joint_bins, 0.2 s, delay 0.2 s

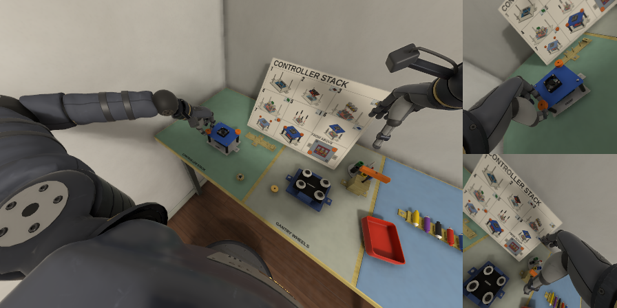R joints 85 42 -58 115 -117 103 -118, 524 -158 1093, 0 0 -100, 100 0 0, 96, tips 15 -12 123, 21 106 124, 4 106 125, -13 107 122, -28 104 102. L joints 91 84 -105 121 62 -40 32, 486 333 897, 8 -2 -100, -95 30 -8, 9, tips 16 -30 124, 15 -64 125, 6 -44 74, -10 -40 65, -22 -39 59. Torso joints 653. Head 27 53. Camera 116 33 1356, 53 27 -80, 45 -89 0

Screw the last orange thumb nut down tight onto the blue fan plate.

128 128 128 128 128 128 128 255 128 128 128 128 128 128 128 128 128 128 128 128 128 128 128 126 124 132 111 190 123 43 0 128 128 128 128 128 128 128 128 126 128 128 127 128 127 127 128 128 128
